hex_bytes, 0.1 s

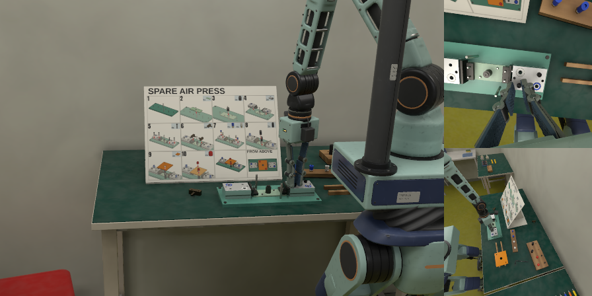R 225 589 1452, 0 100 1, 86 -1 50, 16. Base. Camera 649, 1 33 95, 100 -3 0

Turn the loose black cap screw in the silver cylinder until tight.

80080080080A7FA53AE19800800800
